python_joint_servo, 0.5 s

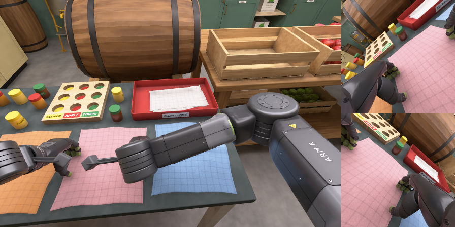R joints 83 6 -98 113 -140 94 -76, 379 81 16, -1 2 -100, 100 7 -1, 56, tips 15 11 124, 21 83 126, 4 82 125, -13 83 122, -28 85 109. L joints 41 80 -54 134 41 -62 61, 385 297 16, -2 -2 -100, -100 2 2, 55, tips 15 -12 124, 21 -82 125, 4 -82 125, -13 -83 122, -28 -85 109. Torso joints 249. Base. Head -3 42. Camera 114 -2 518, 69 -4 -73, -5 -100 1
right.servo_j([1.446, 0.111, -1.709, 1.973, -2.440, 1.642, -1.319])
right.gripper.move(0.056)
right.move_thumb(0.015, 0.011, 0.124)
right.move_index(0.021, 0.083, 0.126)
right.move_middle(0.004, 0.082, 0.125)
right.move_ring(-0.013, 0.083, 0.122)
right.move_little(-0.028, 0.085, 0.109)
left.servo_j([0.714, 1.392, -0.948, 2.342, 0.718, -1.082, 1.073])
left.gripper.move(0.055)
left.move_thumb(0.015, -0.012, 0.124)
left.move_index(0.021, -0.082, 0.125)
left.move_middle(0.004, -0.082, 0.125)
left.move_ring(-0.013, -0.083, 0.122)
left.move_little(-0.028, -0.085, 0.109)
torso.move(0.249)
base.move(0.000, 0.000, 0.000)
head.move(-0.052, 0.734)

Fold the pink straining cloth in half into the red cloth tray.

right.servo_j([1.442, 0.108, -1.712, 1.981, -2.440, 1.650, -1.310])
right.gripper.move(0.057)
right.move_middle(0.004, 0.083, 0.125)
right.move_ring(-0.013, 0.082, 0.122)
left.servo_j([0.698, 1.415, -0.953, 2.364, 0.702, -1.070, 1.094])
left.gripper.move(0.056)
left.move_little(-0.027, -0.085, 0.109)
